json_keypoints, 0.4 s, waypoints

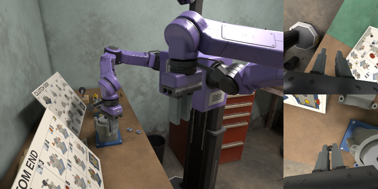R 483 -17 118, 0 0 -100, 21 -98 0, 11. L 420 329 317, 0 0 -100, 100 7 0, 26. Base. Camera 718 639 534, -48 -81 -34, -86 51 -1
{"right": {"points": [483.1, -18.0, 238.4, 479.7, -2.2, 118.5, 486.2, -32.8, 118.4]}, "left": {"points": [420.5, 329.3, 437.0, 443.2, 331.0, 317.0, 397.8, 327.6, 317.0]}, "base": [0.0, 0.0, 0.000]}

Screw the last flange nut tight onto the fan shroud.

{"right": {"points": [486.3, -64.9, 278.4, 478.6, -57.8, 158.5, 493.7, -70.8, 158.4]}, "left": {"points": [420.7, 329.3, 437.4, 443.4, 331.1, 317.4, 397.9, 327.7, 317.4]}}
